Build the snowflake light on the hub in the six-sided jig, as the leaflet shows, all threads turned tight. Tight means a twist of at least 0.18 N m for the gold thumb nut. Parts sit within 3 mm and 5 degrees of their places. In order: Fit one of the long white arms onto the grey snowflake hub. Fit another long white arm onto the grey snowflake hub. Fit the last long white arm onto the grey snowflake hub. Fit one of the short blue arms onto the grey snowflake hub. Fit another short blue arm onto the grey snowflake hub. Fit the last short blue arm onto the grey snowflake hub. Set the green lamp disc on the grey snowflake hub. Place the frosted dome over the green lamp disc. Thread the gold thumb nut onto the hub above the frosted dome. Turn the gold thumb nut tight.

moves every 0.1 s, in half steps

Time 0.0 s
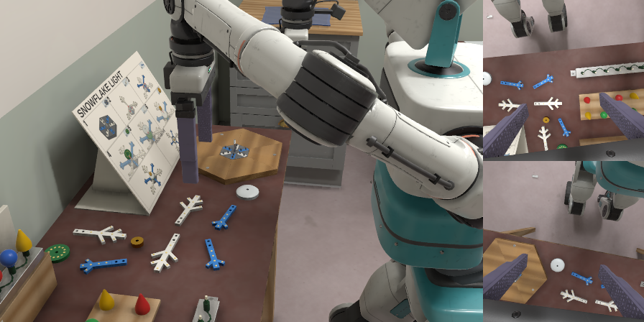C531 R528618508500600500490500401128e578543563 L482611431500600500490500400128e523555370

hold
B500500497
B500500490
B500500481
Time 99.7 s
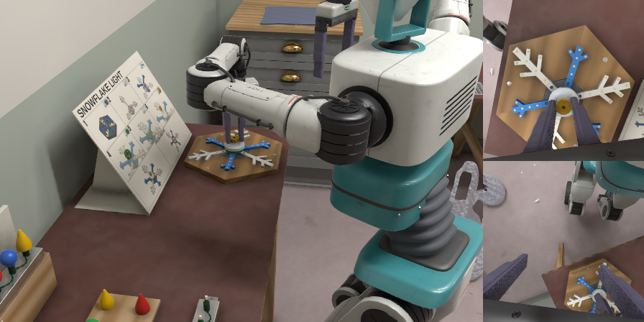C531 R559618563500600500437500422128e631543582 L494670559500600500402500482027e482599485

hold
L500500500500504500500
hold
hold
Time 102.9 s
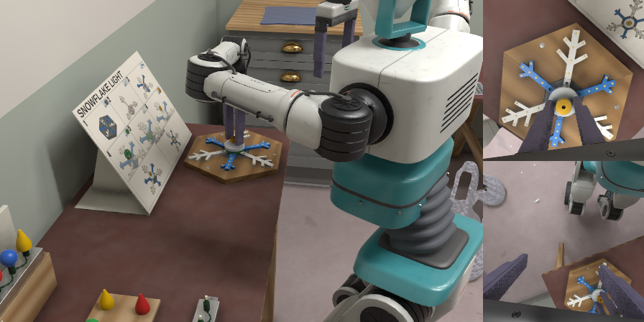C531 R559619563500600500437500422128e631542582 L494670559500600500430500572035e483594485

L500500500
hold
L500500500500500500500
hold
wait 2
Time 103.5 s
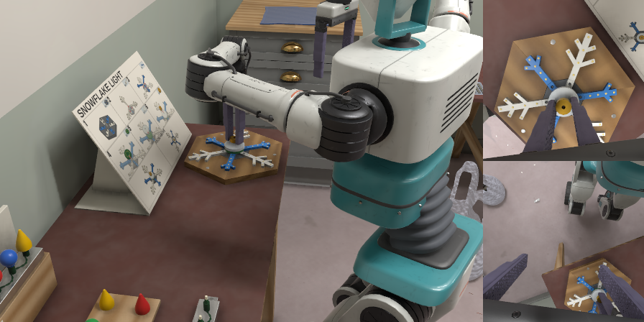C531 R559618563500600500437500422128e631542582 L494670559500600500424500564027e483594485

L500500500500546500500
L500500500500594500500
L500500500500610500500
L500500500500610500500
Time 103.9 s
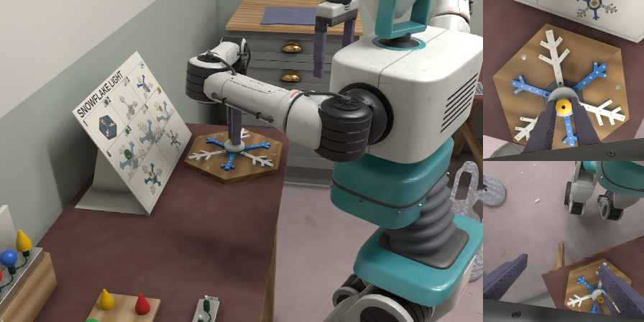C531 R559619563500600500437500422128e631542582 L494671559500600500480500598027e483595485

L500500500500610500500
L500500500499610502500
L501500498499610502500
L501500498500610500500
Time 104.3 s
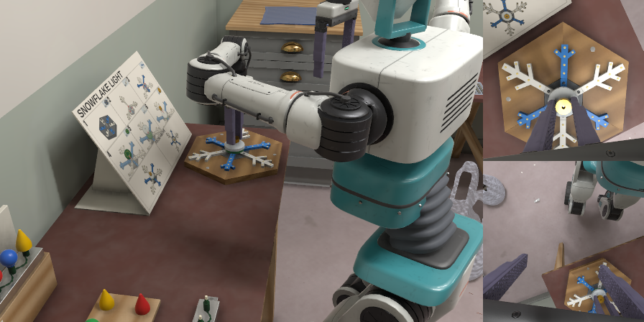C531 R559619563500600500437500422128e631542582 L494671559500600500560500580027e483596485

L501500498500610500500
L499500497500610500500
L499500497500612500500
L498500499500612500500
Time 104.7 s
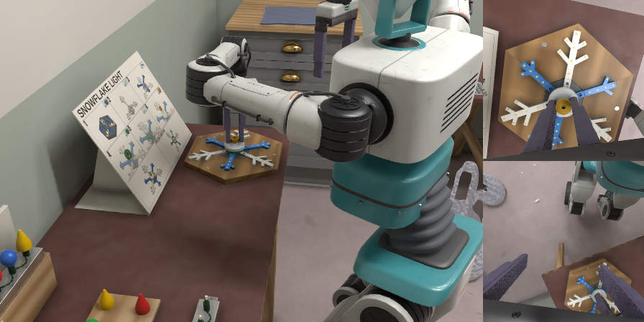C531 R559619563500600500437500422128e631542582 L494670559500600501598500519027e482597485

L498500499499610502500
L498500499499610502500
L498500499499610502500
L498500499500610500500
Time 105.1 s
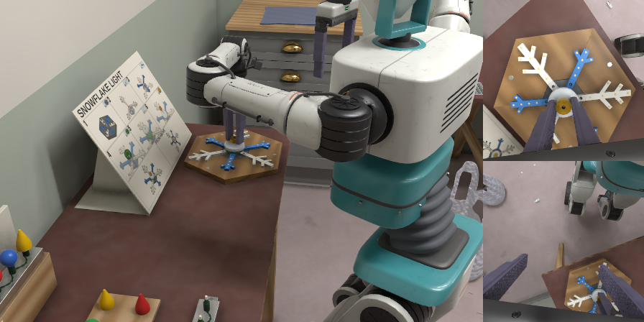C531 R559619563500600500437500422128e631542582 L494671559500600500572500431027e482597485

L498500499500610500500
L498500499499610502500
L498500499499610502500
L498500499500610500500
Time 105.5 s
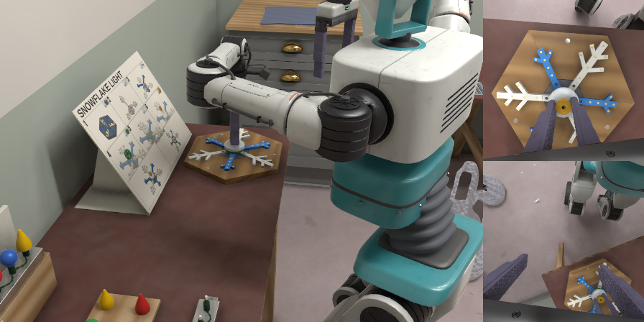C531 R559619563500600500437500422128e631542582 L494671559500600500507500400027e483598485

L498500499500610500500
L498500499500612500500
L500500500499612502500
L500500500499610502500
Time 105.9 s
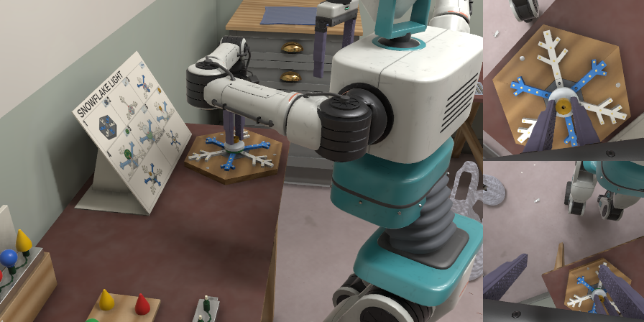C531 R559619563500600500437500422128e631542582 L494671559500600500423500437027e482598485

L500500500500610500500
L500500500500602500510
L500500500502564501508
hold
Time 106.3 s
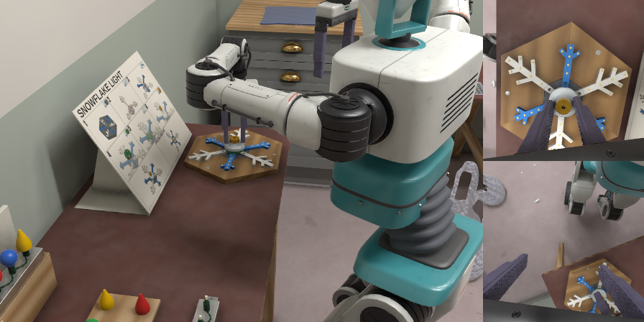C531 R559619563500600500437500422128e631542582 L494671559500600500400500491037e482599485

hold
L500500500498492499500
L500500500498454499500
L500500500500412500500
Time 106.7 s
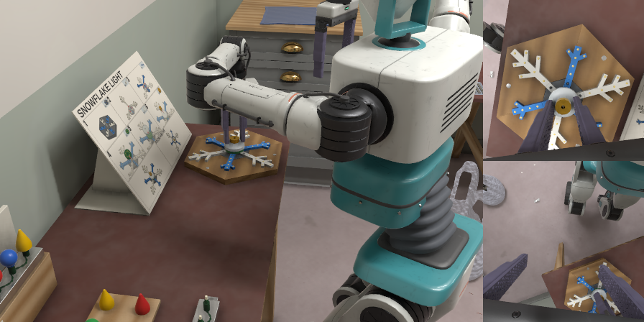C531 R559619563500600500437500422128e631542582 L494671559500600500405500467035e483599485

L500500500500392500500
L500500500500390500500
L500500500500390500500
L500500500500390500500
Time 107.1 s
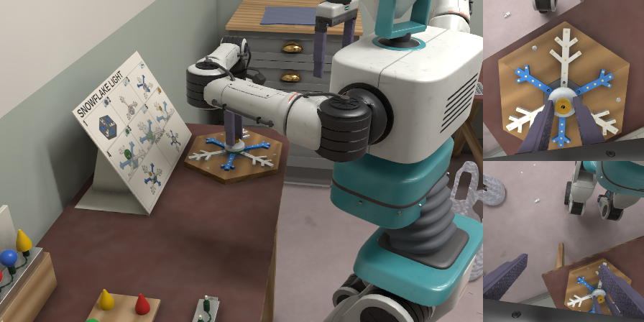C531 R559619563500600500437500422128e631542582 L494671559500600500461500408035e482599485

L500500500500390500500
L500500500500390500500
Re500502500 L500500500500390500500e500492500
L500500500500390500500
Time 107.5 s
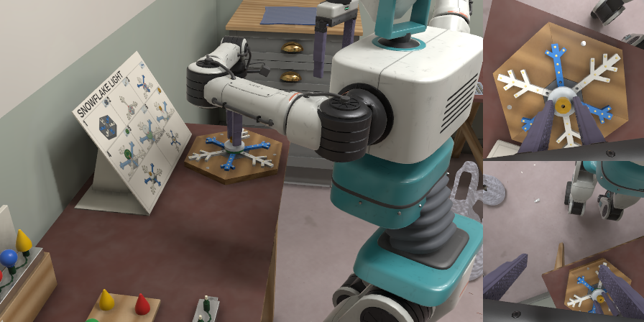C531 R559619563500600500437500422128e631542582 L494671559500600500543500410035e483598485

L502500501501390498500
L500500500501388498500
L500500500500388500500
L500500500500390500500
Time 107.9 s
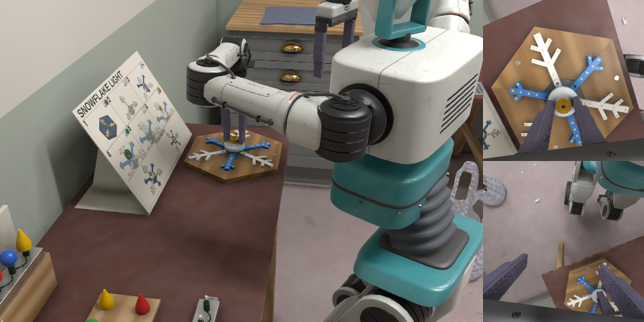C531 R559618563500600500437500422128e631542582 L494671559500600500596500473035e483597485

L500500500500390500500
L498500499500390500500
L500500500500390500500
L500500500500390500500
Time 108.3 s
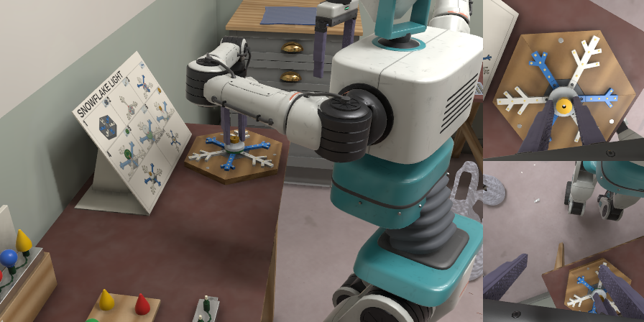C531 R559619563500600500437500422128e631542582 L494671559500600500584500554035e482597485

L500500500500390500500
L500500500500390500500e502490501
L500500500500390500500
L502500501500390500500
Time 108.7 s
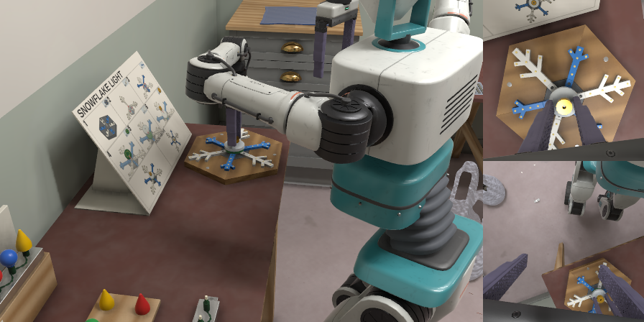C531 R559619563500600500437500422128e631543582 L494671559500600500526500597035e483595485

L502498501500390500500
L500500500500390500500
L498500499500390500500
L498500499500396500465
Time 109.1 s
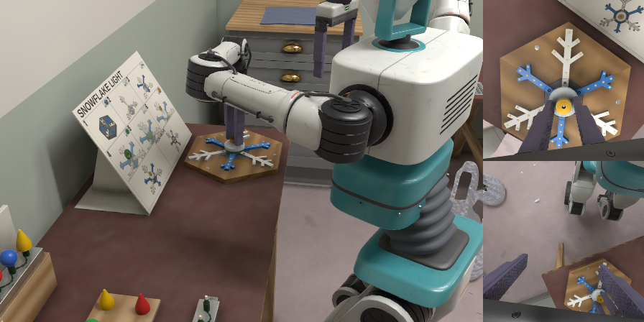C531 R559618563500600500437500422128e631543582 L494671559500600500445500583035e483594485

L500500500500436500500
hold
L500500500498498499500
hold
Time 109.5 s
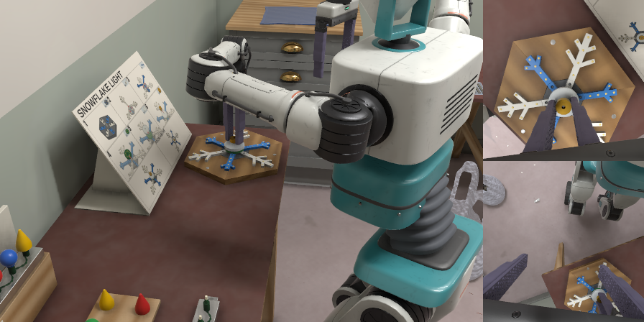C531 R559619563500600500437500422128e631543582 L494671559500600500424500564027e483594486

L500500500500500500500
hold
hold
hold
L500500500501546498500
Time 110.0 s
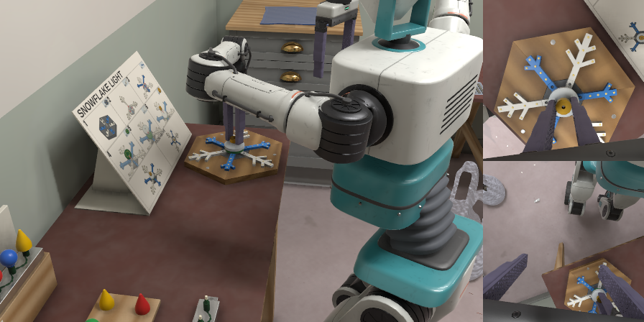C531 R559619563500600500437500422128e631543582 L494671559499600500424500564027e483594486

L500500500500594500500
L500500500500608500500
L500500500500608500500
L500500500500610500500
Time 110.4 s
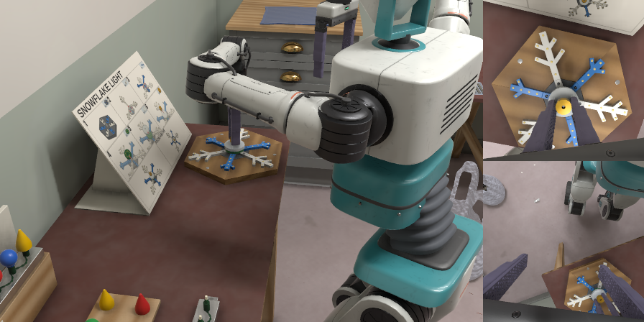C531 R559619563500600500437500422128e631543582 L494671559500600500489500599027e483595485

L500500500500610500500
L501500498500610500500
L501500498500610500500
L501500498500608500500
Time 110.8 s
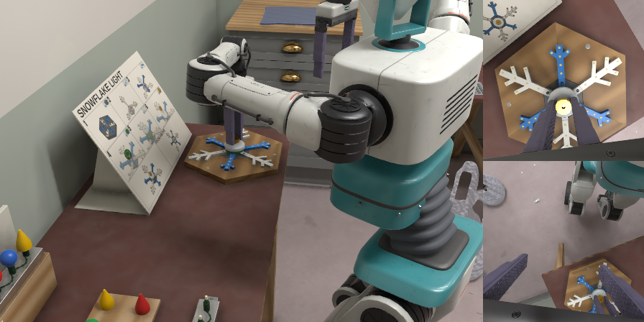C531 R559619563500600500437500422128e631543582 L494671559500600500567500574027e483596485

L501500498500608500500
L499500497500610500500
L499500497500610500500
L498502499499610502500
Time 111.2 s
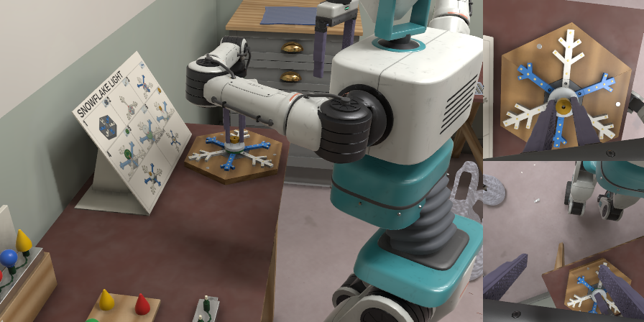C531 R559619563500600500437500422128e631543582 L494671559500600501600500500027e482597485

L498502499499610502500
L500500500500608500500
L500500500500608500500
L500500500500610500500
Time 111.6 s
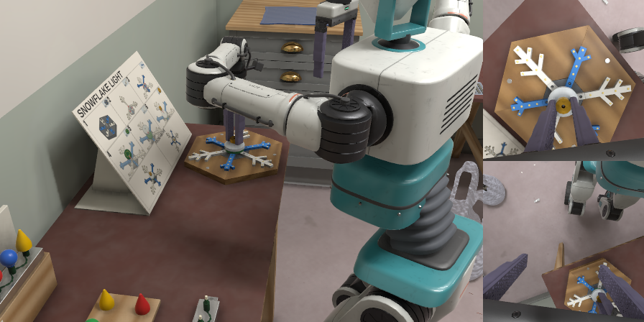C531 R559619563500600500437500422128e631543582 L494671559500600500575500433025e482598485

L500500500500610500500
L500500500500610500500
L500500500500610500500
L500500500500610500500
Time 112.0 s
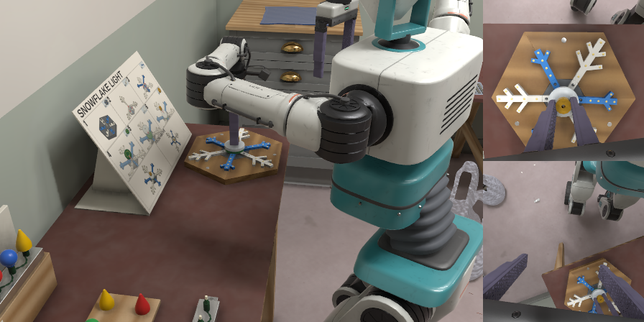C531 R559619563500600500437500422128e631543582 L494671559500600500500500400025e482598485

L500500500500610500500
L501500498500606500500
L501500498500600500500
L499500497500586500500
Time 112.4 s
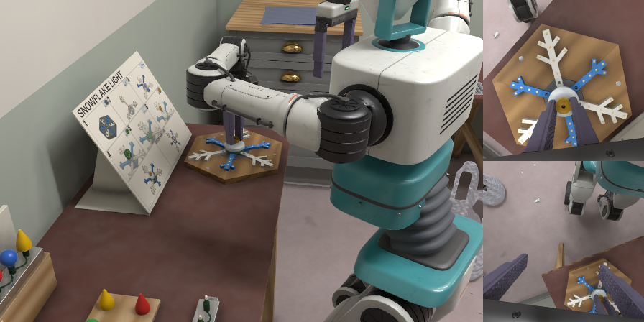C531 R559619563500600500437500422128e631543582 L494671559500600500422500437026e482599485

L499500497499570502500
L498500499499564502500
L498500499500558500500
L498500499500536500500
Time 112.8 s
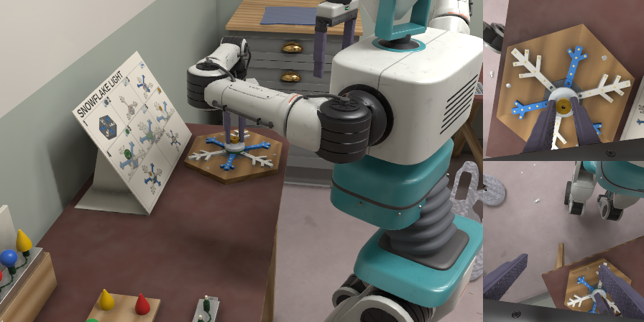C531 R559619563500600500437500422128e631543582 L494671559500600500402500481028e483599485

hold
hold
L499500502500500500510
L499500502500500500508
hold
